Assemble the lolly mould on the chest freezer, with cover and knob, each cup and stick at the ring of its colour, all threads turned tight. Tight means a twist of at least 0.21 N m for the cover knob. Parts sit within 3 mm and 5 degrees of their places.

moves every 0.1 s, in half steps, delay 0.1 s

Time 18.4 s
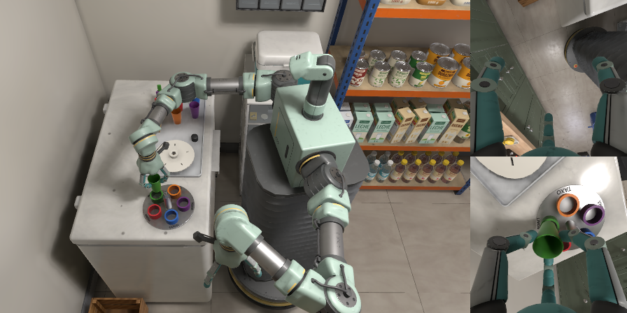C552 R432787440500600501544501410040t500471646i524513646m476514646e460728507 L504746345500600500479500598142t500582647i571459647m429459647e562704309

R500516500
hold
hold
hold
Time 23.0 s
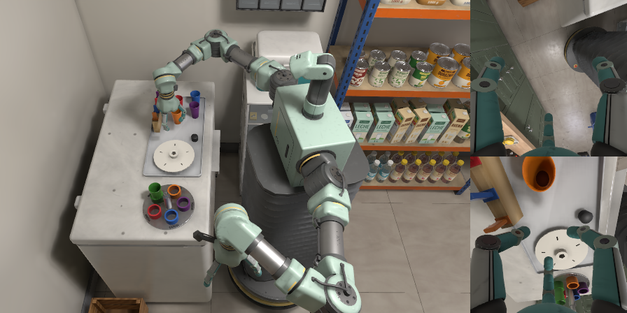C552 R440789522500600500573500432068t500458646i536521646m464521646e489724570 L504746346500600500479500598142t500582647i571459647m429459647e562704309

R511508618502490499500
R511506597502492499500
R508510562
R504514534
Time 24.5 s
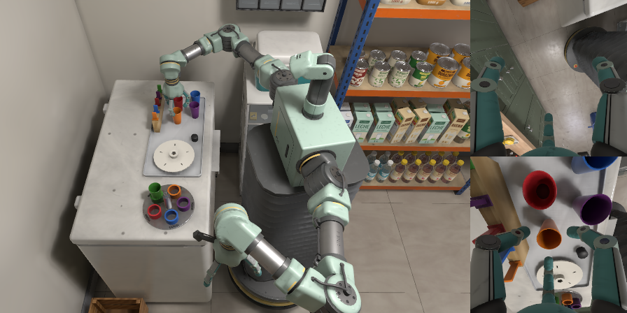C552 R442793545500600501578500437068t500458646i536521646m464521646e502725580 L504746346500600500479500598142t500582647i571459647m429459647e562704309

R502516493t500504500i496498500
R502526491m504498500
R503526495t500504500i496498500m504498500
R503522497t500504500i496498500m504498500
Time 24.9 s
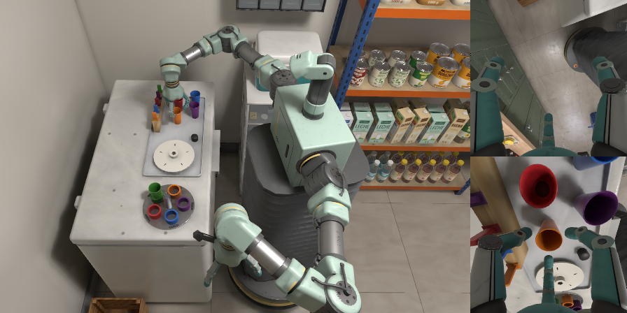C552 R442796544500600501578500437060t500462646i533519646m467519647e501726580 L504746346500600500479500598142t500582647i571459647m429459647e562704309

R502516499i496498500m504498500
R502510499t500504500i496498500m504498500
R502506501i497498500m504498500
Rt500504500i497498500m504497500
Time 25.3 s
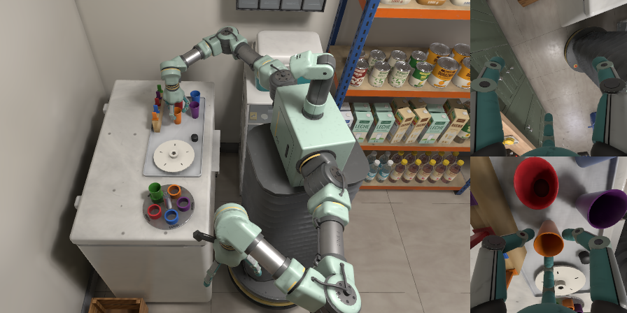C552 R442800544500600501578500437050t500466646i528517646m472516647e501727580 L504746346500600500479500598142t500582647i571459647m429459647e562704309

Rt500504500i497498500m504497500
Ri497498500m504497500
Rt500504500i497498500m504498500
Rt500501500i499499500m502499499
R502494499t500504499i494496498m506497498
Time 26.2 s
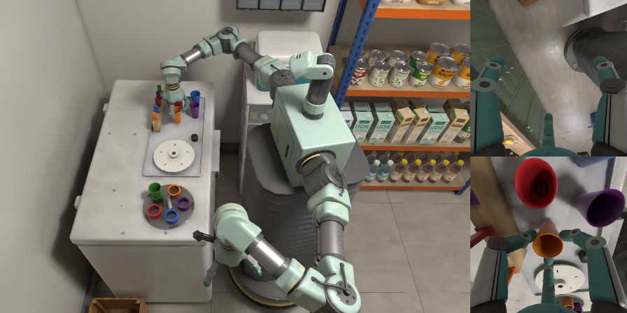C552 R442797543500600501578500437040t500471646i524514646m477513646e501727580 L504746346500600500479500598142t500582647i571459647m429459647e562704309

R510454397500490500500
R512464378500488500500e441488455
R512474369500488500500e434490444
R514480369500486500500
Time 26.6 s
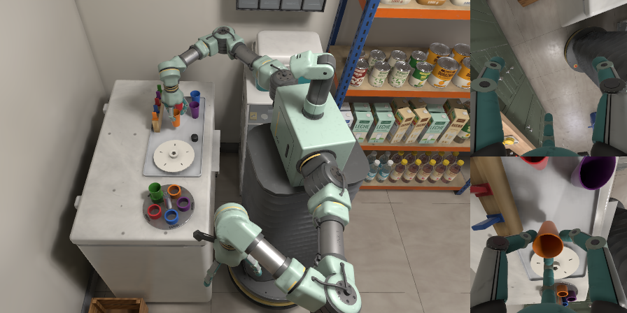C552 R443789528500600500581500441040t500471646i525514646m477513646e495725575 L504746346500600500479500598142t500582647i571459647m429459647e562704309

R514484369500486500500
R514486369500484500500
R513488367500484500500
R513488367498484501500
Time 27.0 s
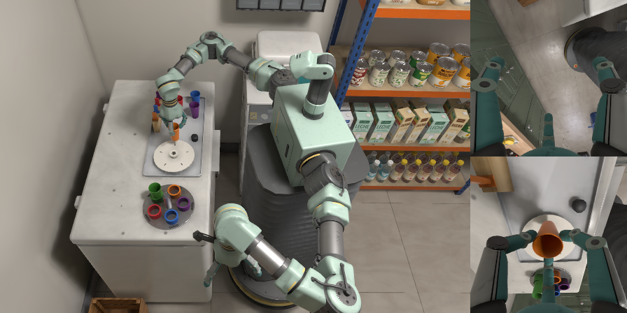C552 R444787505500600501586501448040t500471646i525514646m477513646e482724564 L504746346500600500479500598142t500582647i571459647m429459647e562704309

R513488367498484501500
R512488369498484499500
R512490369499486498500
R512490369500486500500
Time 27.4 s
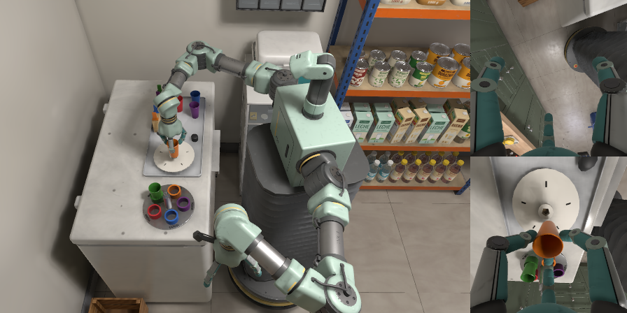C552 R446785481500600500590501457040t500471646i525514646m477513646e471724546 L504746345500600500479500598142t500582647i571459647m429459647e562704309

R514494369498488501500
R513496371498488501500
R511506388498490501500
R509514410
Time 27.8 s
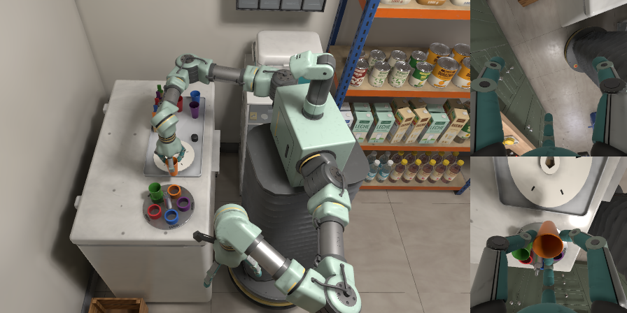C552 R448784457500600500593500464040t500471646i525514646m477513646e463724526 L504746345500600500479500598142t500582647i571459647m429459647e562704309

R508524448
R504526478
R502518499
Rm508494497
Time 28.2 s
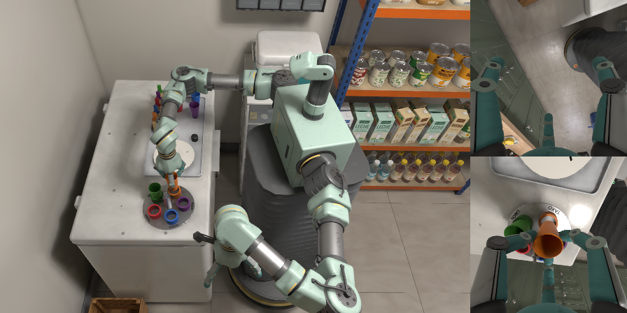C552 R449788444500600500594500467040t500471646i525514646m477513646e461726514 L504746345500600500479500598142t500582647i571459647m429459647e562704309

hold
hold
hold
hold
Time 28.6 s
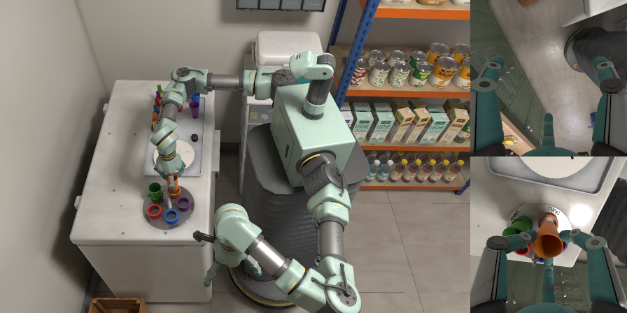C552 R449789444500600500594500467040t500471646i524514646m477513646e461727514 L504746345500600500479500598142t500582647i571459647m429459647e562704309

hold
R502498506
hold
hold
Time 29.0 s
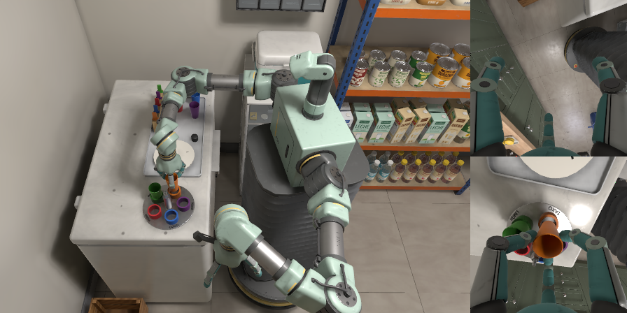C552 R449789445500600500594500467040t500471646i524514646m477513646e461727514 L504746345500600500479500598142t500582647i571459647m429459647e562704309

hold
R501506504
R502514506
R502528506
R501536504
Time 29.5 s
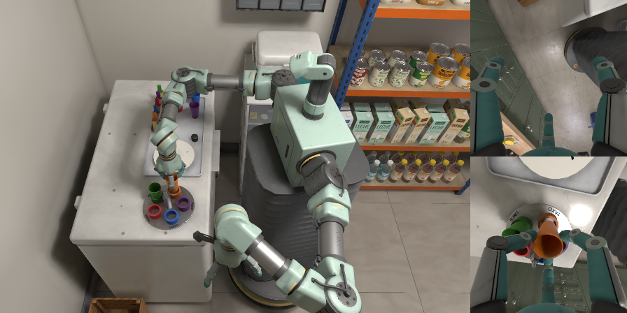C552 R449790445500600500594500467040t500471646i524514646m477513646e461728514 L504746345500600500479500598142t500582647i571459647m429459647e562704309

R503540503
R502536501
R502526501
R502516501
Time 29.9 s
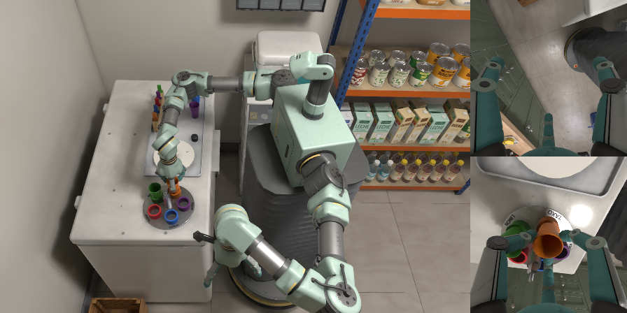C552 R449797445500600500594500467040t500471646i524514646m477512646e461733514 L504746345500600500479500598142t500582647i571459647m429459647e562704309

R503506503
hold
R501500504
hold
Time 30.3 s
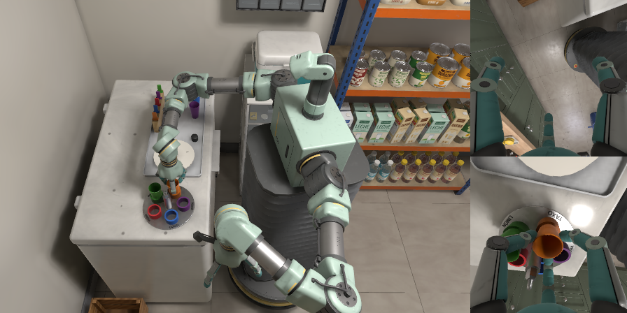C552 R449799445500600500594500467040t500471646i524514646m477512646e462734514 L504746345500600500479500598142t500582647i571459647m429459647e562704309

hold
R501502504t500504499i496497499m505497499
Rt500499500i500499500m501500500
Rt500498500i501501500m499501500
R501498504t500497500i502501500m498501500
R501488504t500496500i503502500m497502500
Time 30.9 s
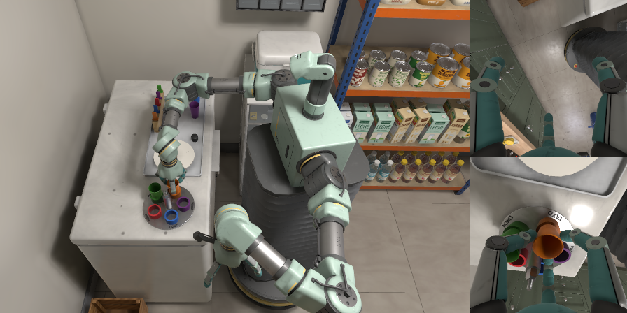C552 R449800445500600500594500467042t500469646i525515646m476513647e462734514 L504746345500600500479500598142t500582647i571459647m429459647e562704309

R503474503500498500500t500492500i507504500m491505499
R504456513500496500500t500491500i509505500m489507499
R506442529500494500500i508504500m491506500
R508440562500492500500
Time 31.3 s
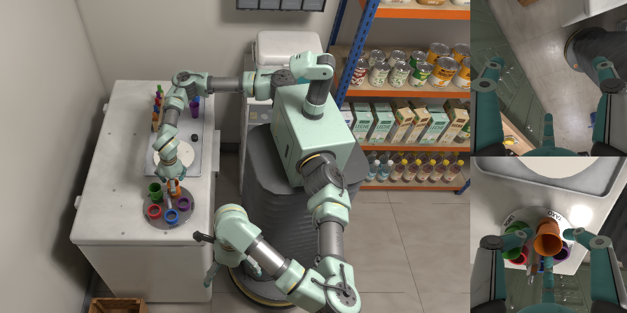C552 R449797446500600500595500468058t500462646i531518646m468518646e461732515 L504746345500600500479500598142t500582647i571459647m429459647e562704309

R511446595500490500500t500499501
R514460619500488500500
R516472627500486500500
R516482627500486500500
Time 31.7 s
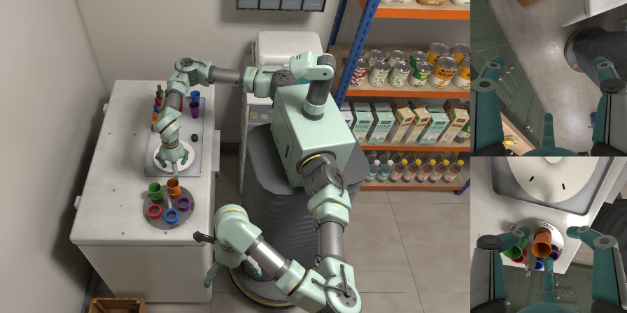C552 R450787459500600500596500474067t500458647i536521646m463521647e464725529 L504746345500600500479500598142t500582647i571459647m429459647e562704309

R516488627500486500500
R516492627500484500500
R517494628502484499500
R517496628502484499500
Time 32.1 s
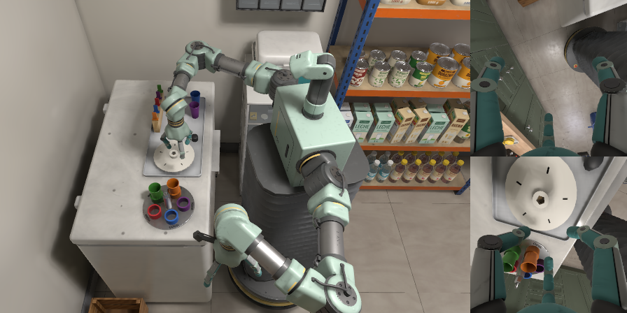C552 R453785482499600499598501482067t500458647i536521646m463521647e473722550 L504746345500600500479500598142t500582647i571459647m429459647e562704309

R517496628502484499500
R516496627500484500500
R514494627500484500500
R516496627500484500500
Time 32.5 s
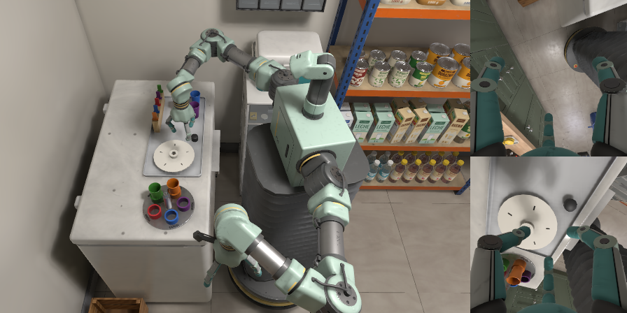C552 R456784505499600500600501493067t500458647i536521646m463521647e487721568 L504746346500600500479500598142t500582647i571459647m429459647e562704309

R516496627502486499500
R516500627502486499500
R516502627502486499500
R516508627500486500500
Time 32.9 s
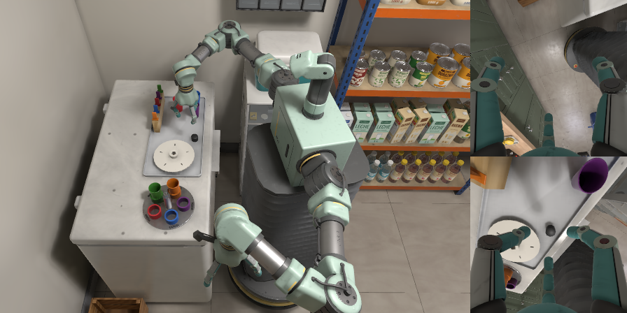C552 R458784527499600500600501502067t500458647i536521646m463521647e504721582 L504746346500600500479500598142t500582647i571459647m429459647e562704309

R515514623500488500500
R514524604500492500500
R511532580502494499500
R508534548
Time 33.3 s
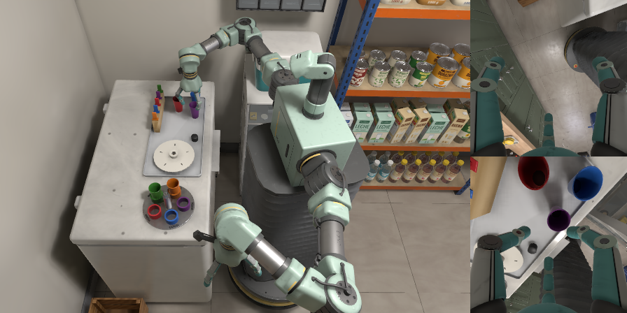C552 R461787549500600499600500509067t500458647i536521646m463521647e519722589 L504746346500600500479500598142t500582647i571459647m429459647e562704309

R504530522
R501518504
hold
hold
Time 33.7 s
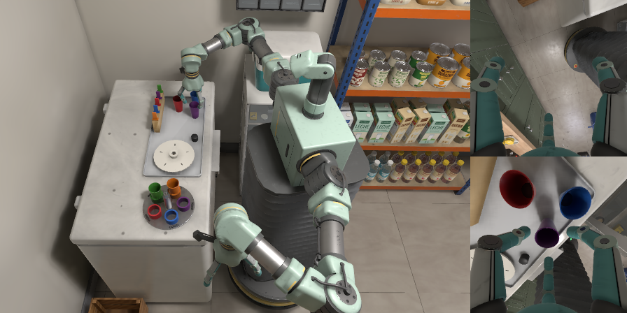C552 R462793555500600500599500511067t500458647i536521646m463521647e522723590 L504746346500600500479500598142t500582647i571459647m429459647e562704309

hold
hold
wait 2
R503498497
hold
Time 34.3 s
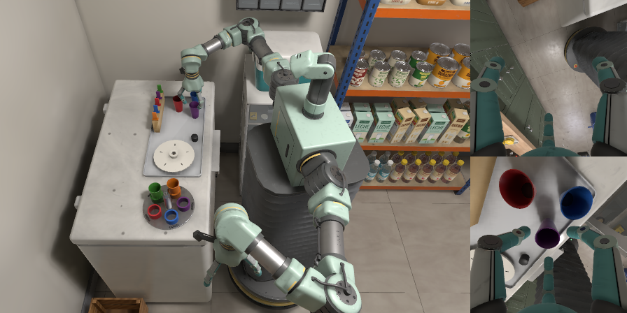C552 R462793555500600500599500511067t500458647i536521646m463521647e522723590 L504746346500600500479500598142t500582647i571459647m429459647e562704309

hold
R502496499
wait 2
R501508498t500506500i496498501m504498500
R501518498
R501526498t500506499i496498500m504498500
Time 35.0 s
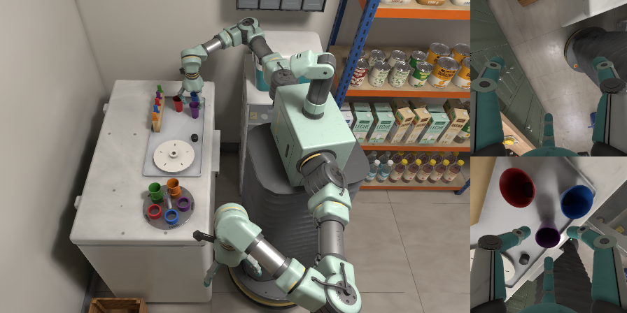C552 R462793555500600500599500511066t500460647i535520646m464521647e522723590 L504746346500600500479500598142t500582647i571459647m429459647e562704309

R502524499t500506500i495497500m504497500
R502520499t500505500i495497500m504497500
R502516499t500505500m504497500
R502510499t500505500i495497500m504498500
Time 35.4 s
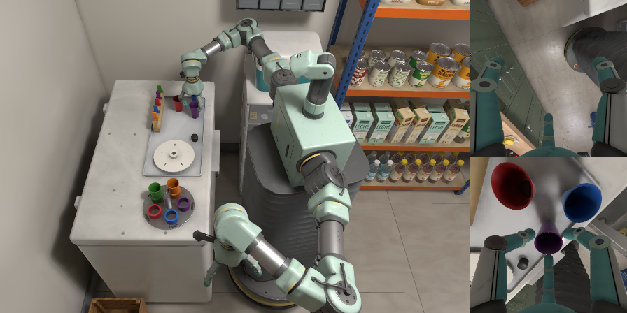C552 R462798554500600500599500511052t500468647i530517647m469518647e521724590 L504746346500600500479500598142t500582647i571459647m429459647e562704309

R502506499t500505500i495497500m504498500
Rt500505500i495497500m504498500
Rt500505500i495497500m504498500
Rt500502499i496498499m503498499
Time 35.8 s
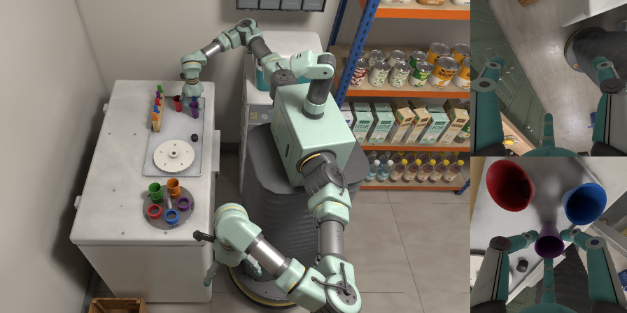C552 R462800554500600500599500511042t500473647i525515647m473515647e520724590 L504746346500600500479500598142t500582647i571459647m429459647e562704309

Rt500505497i492495496m507496497
Rt500509496i488493494m511494495
R502496499m511494496
R502484493
R501472483i489494496
R501466454500498500500
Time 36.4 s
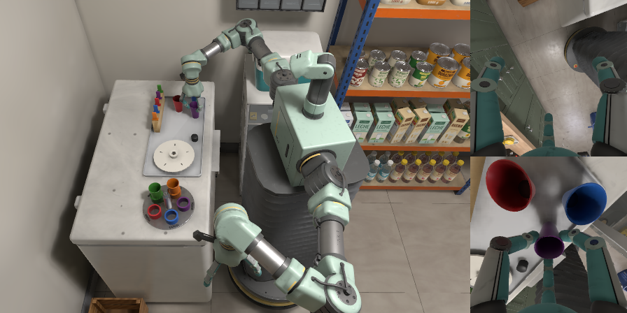C552 R462799554500600500599500511039t500474646i524514646m474514646e520724590 L504746346500600500479500598142t500582647i571459647m429459647e562704309

R500468423500494500500
R500470394500492500500e436490473 Le496500501
R499468382500490500500
R500466377500490500500
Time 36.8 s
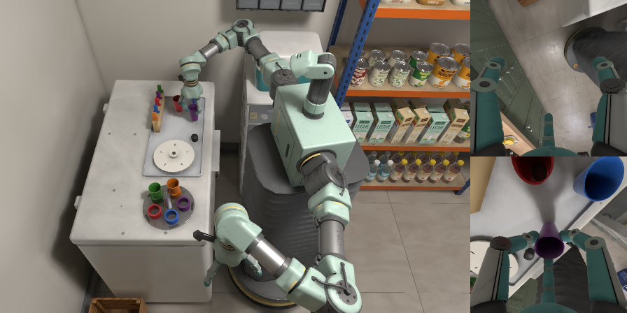C552 R461794543500600500599500513039t500474646i524514646m474514646e515723587 L504746346500600500479500598142t500582647i571459647m429459647e562704309

R501466375500488500500
R503468374498486501500
R501468375498486501500
R502468377498486499500
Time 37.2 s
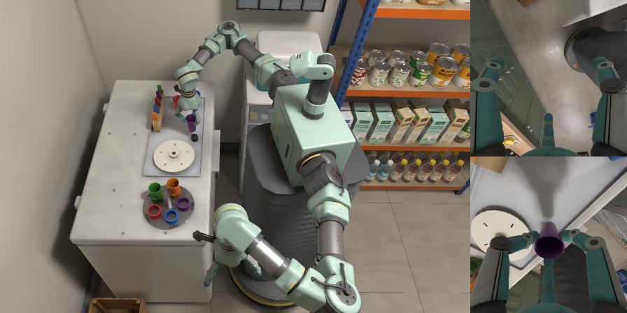C552 R461789521500600500598500520039t500474646i524514646m474514646e499721579 L504746346500600500479500598142t500582647i571459647m429459647e562704309

R499468375500486500500
R501468375500486500500e412478407
R501466375500486500500e416480397
R502466377498486501500e426476397
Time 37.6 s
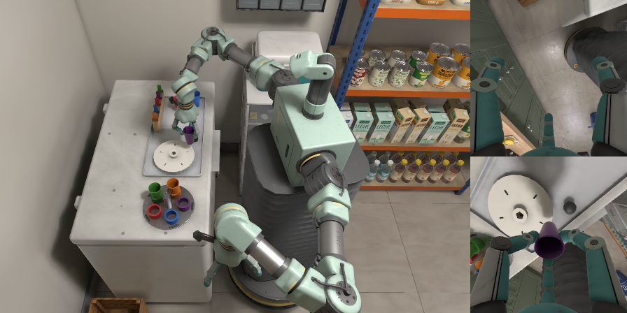C552 R460783498500600500596500529039t500474646i524514646m474514646e483719564 L504746346500600500479500598142t500582647i571459647m429459647e562704309

R500466377498484501500e433480390
R500470377498484501500e439482382
R500470377500484500500e445486383
R499470375500486500500
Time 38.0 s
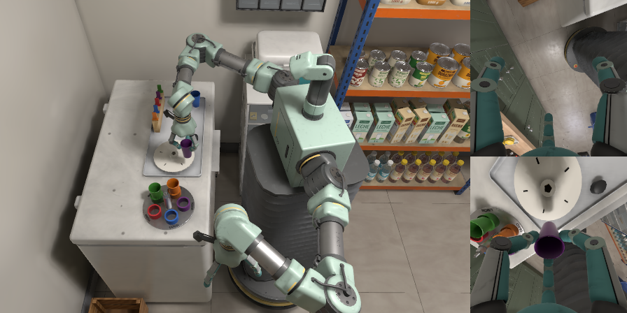C552 R460778476500600500593500538039t500474646i524514646m474514646e471714545 L504746345500600500479500598142t500582647i571459647m429459647e562705309

R501476375498488501500
R501486375498488501500
R502494377498488501500
R499516382500488500500
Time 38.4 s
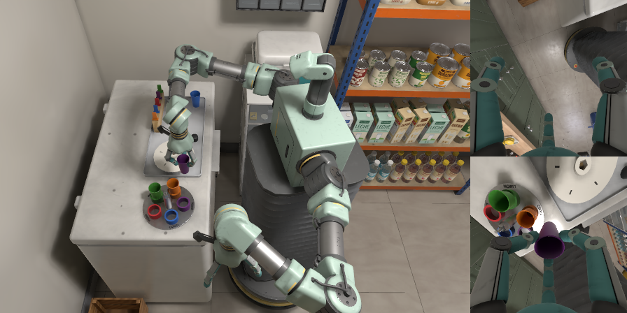C552 R459774453500600500589500545039t500474646i524514646m474514646e463712523 L504746345500600500479500598142t500582647i571459647m429459647e562704309

R500538392500490500500
R501560425498492501500
R500568458
R500560487498498501500
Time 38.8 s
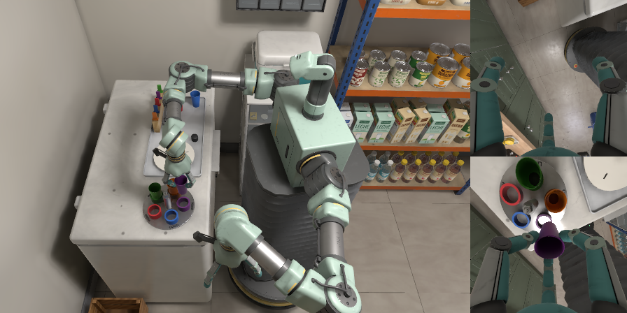C552 R459779433500600501586500551039t500474646i524514646m474514646e460715503 L504746345500600500479500598142t500582647i571459647m429459647e562704309

R502542499
R503522503
hold
hold
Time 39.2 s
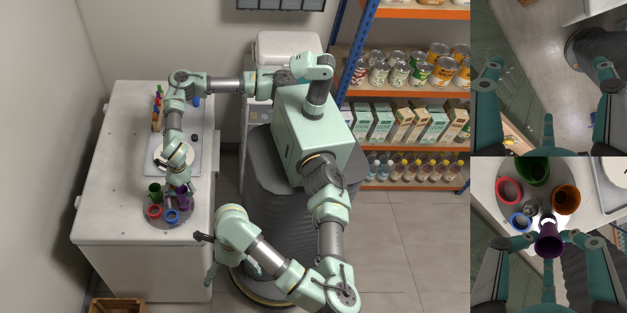C552 R459789431500600500585500552039t500474646i524514646m474514646e460721501 L504746346500600500479500598142t500582647i571459647m429459647e562704309

hold
hold
hold
hold
R502496506
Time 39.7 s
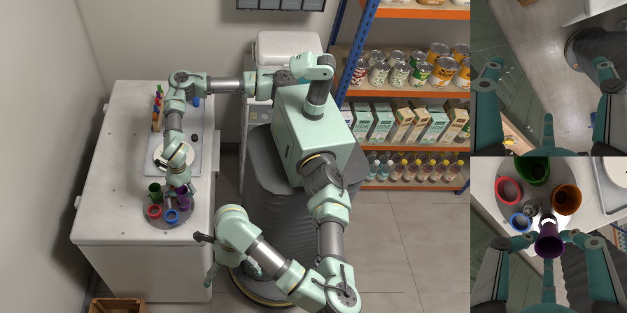C552 R459789431500600500585500552039t500474646i524514646m474514646e460722501 L504746345500600500479500598142t500582647i571459647m429459647e562704309

hold
R502496506
hold
hold
hold
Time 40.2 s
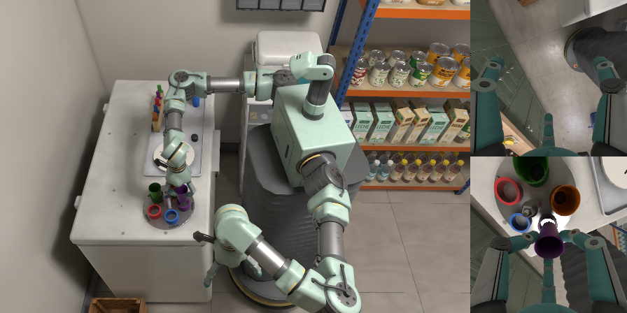C552 R459789432500600500585500552039t500474646i524514646m474514646e460722502 L504746345500600500479500598142t500582647i571459647m429459647e562704309

R502500499
R501502498
R501508498i489495496m511495496
R502516499
R502526501
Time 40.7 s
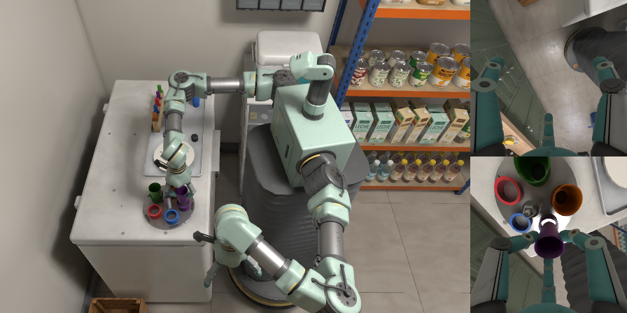C552 R459790431500600500585500552039t500474646i524514646m474515646e460722501 L504746345500600500479500598142t500582647i571459647m429459647e562704309

R502536501
R502538501
R501536502
R501526504
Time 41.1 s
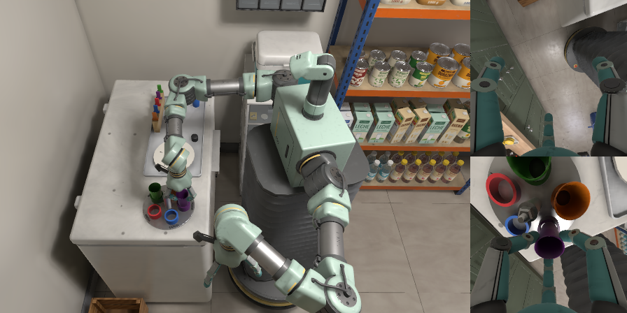C552 R459796431500600500586500552039t500475646i524514646m474515646e460726501 L504746345500600500479500598142t500582647i571459647m429459647e562704309

R501516502
R502506501
hold
R503500503
hold
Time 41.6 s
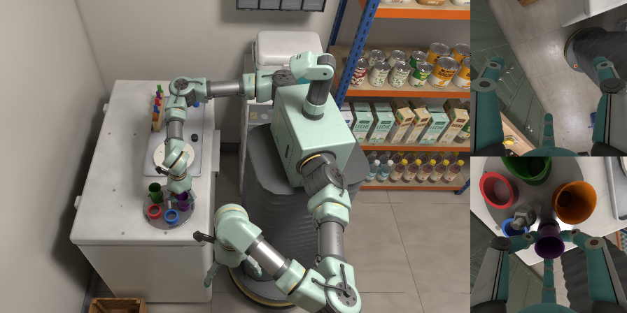C552 R459799431500600500586500552039t500475646i524514646m474515646e460728500 L504746345500600500479500598142t500582647i571459647m429459647e562704309

hold
R503502503t500504499i494497498m506497498
Rt500499500i499500500m500500501
Rt500498500i501501500m499501500
R503498503t500497500i502501500m498501500
R502488501t500497500i503502500m497502500
R502472501t500491500i507504500m493504500
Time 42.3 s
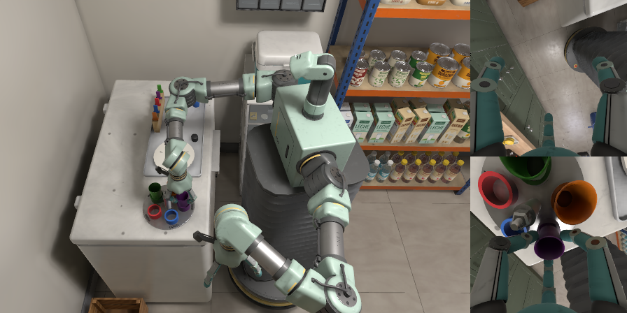C552 R459800431500600500585500552043t500472646i525515646m472516646e460729500 L504746345500600500479500598142t500582647i571459647m429459647e562704309

R502450501t500487500i510506500m491506500
R502428506500498500500m494504500
R499402517500496500500
R497388534500496500500i502501500
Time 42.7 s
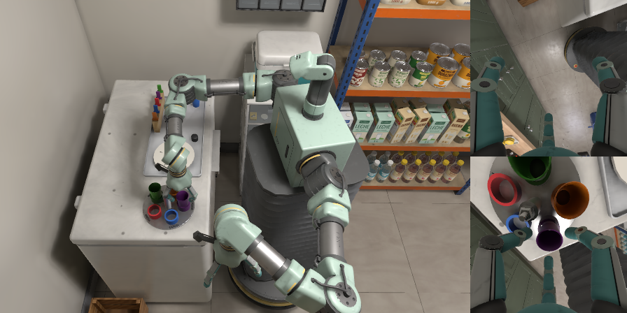C552 R459793431500600500585500552064t500460646i534520647m465520646e460724501 L504746345500600500479500598142t500582647i571459647m429459647e562704309

R493394562500494500500
R490414588500494500500
R487448614500494500500
R485476627500494500500
